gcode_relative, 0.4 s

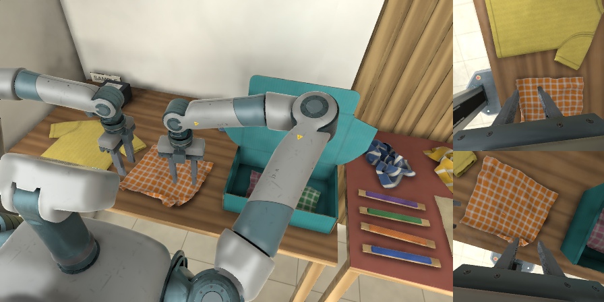R 451 -35 92, 0 0 -100, 16 -99 0, 50. L 465 176 83, 0 0 -100, 100 -4 0, 50. Base. Camera -126 -287 840, 70 15 -70, 24 -97 3

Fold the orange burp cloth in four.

T1 G91 G1 X9.9 Y-6.0 Z0.0 A0.0 B-0.1 C14.9 S50.0
T2 G91 G1 X10.5 Y-1.4 Z0.2 A0.0 B0.1 C-1.0 S50.1
